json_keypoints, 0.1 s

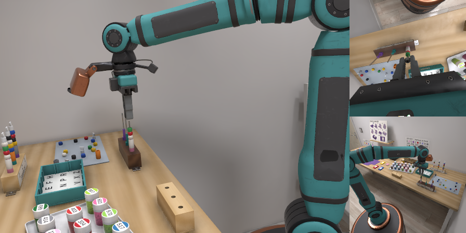R 372 -425 163, 0 0 -100, 31 95 0, 14. Base. Camera 796 363 379, -58 -77 -25, -79 62 -6
{"arm": {"points": [371.9, -424.6, 283.0, 366.4, -440.9, 163.0, 377.2, -408.3, 163.0]}, "base": [0.0, 0.0, 0.000]}

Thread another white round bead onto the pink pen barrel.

{"arm": {"points": [372.5, -424.9, 279.2, 369.3, -434.5, 159.2, 375.6, -415.4, 159.2]}, "base": [0.1, 0.0, 0.000]}
